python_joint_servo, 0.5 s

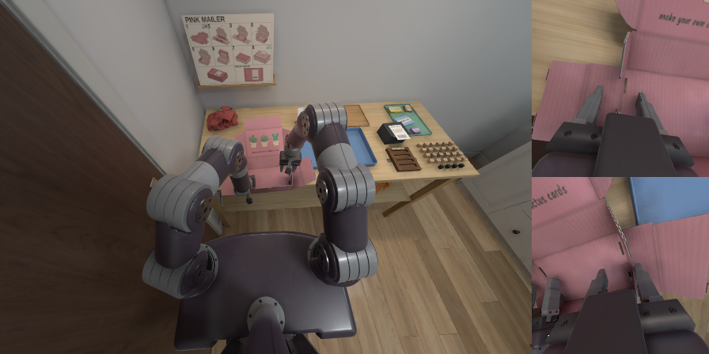R joints -6 46 20 87 0 22 10, 505 -143 879, 8 1 -100, -8 -100 -2, 50. L joints -23 41 52 83 26 -38 -3, 497 69 825, 66 1 -75, 1 -100 -1, 60. Torso joints 761. Base. Camera 10 -3 1621, 52 -3 -85, -6 -100 0
right.servo_j([-0.101, 0.807, 0.340, 1.520, 0.003, 0.391, 0.182])
right.gripper.move(0.050)
left.servo_j([-0.401, 0.717, 0.904, 1.456, 0.450, -0.662, -0.053])
left.gripper.move(0.060)
torso.move(0.761)
base.move(0.000, 0.000, 0.000)

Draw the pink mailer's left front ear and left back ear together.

right.servo_j([-0.061, 1.057, 0.227, 1.225, 0.014, 0.626, 0.054])
right.gripper.move(0.040)
left.servo_j([-0.390, 0.764, 0.877, 1.416, 0.456, -0.610, -0.073])
